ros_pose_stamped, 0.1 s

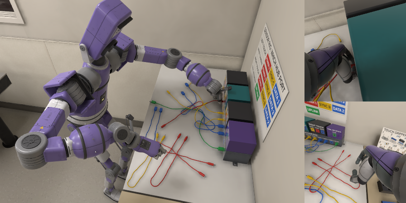R 447 -179 189, 1 34 -94, 100 6 4, 12, tips 17 28 107, 17 66 108, 7 43 74, -10 40 66. L 609 424 23, 36 1 -93, 37 -92 14, 0, tips 15 -36 106, 18 -57 108, 6 -45 63, -10 -43 56. Base. Camera 715 -690 1041, -34 64 -69, 89 45 -3
right_pose: {position: {x: 0.4474, y: -0.1794, z: 0.1887}, orientation: {x: -0.671, y: -0.721, z: -0.132, w: 0.113}}
right_gripper: {position: 0.0116}
right_thumb: {thumb_x: 0.0169, thumb_y: 0.0281, thumb_z: 0.1067}
right_index: {index_x: 0.0175, index_y: 0.0661, index_z: 0.1082}
right_middle: {middle_x: 0.0066, middle_y: 0.0434, middle_z: 0.0740}
right_ring: {ring_x: -0.0099, ring_y: 0.0404, ring_z: 0.0661}
left_pose: {position: {x: 0.6091, y: 0.4241, z: 0.0234}, orientation: {x: 0.962, y: 0.200, z: 0.182, w: 0.033}}
left_gripper: {position: 0.0000}
left_thumb: {thumb_x: 0.0151, thumb_y: -0.0362, thumb_z: 0.1057}
left_index: {index_x: 0.0185, index_y: -0.0568, index_z: 0.1077}
left_middle: {middle_x: 0.0063, middle_y: -0.0450, middle_z: 0.0629}
left_ring: {ring_x: -0.0098, ring_y: -0.0427, ring_z: 0.0558}
base: {forward: 0.0000, left: 0.0000, turn_left: 0.000}

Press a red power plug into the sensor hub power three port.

right_pose: {position: {x: 0.4476, y: -0.1795, z: 0.1883}, orientation: {x: -0.671, y: -0.721, z: -0.132, w: 0.113}}
right_gripper: {position: 0.0118}
right_index: {index_x: 0.0175, index_y: 0.0659, index_z: 0.1082}
right_middle: {middle_x: 0.0066, middle_y: 0.0434, middle_z: 0.0742}
right_ring: {ring_x: -0.0099, ring_y: 0.0404, ring_z: 0.0662}
left_pose: {position: {x: 0.6078, y: 0.4235, z: 0.0244}, orientation: {x: 0.962, y: 0.200, z: 0.182, w: 0.033}}
left_gripper: {position: 0.0014}
left_thumb: {thumb_x: 0.0141, thumb_y: -0.0342, thumb_z: 0.1057}
left_index: {index_x: 0.0186, index_y: -0.0573, index_z: 0.1073}
left_middle: {middle_x: 0.0064, middle_y: -0.0443, middle_z: 0.0627}
left_ring: {ring_x: -0.0098, ring_y: -0.0428, ring_z: 0.0557}
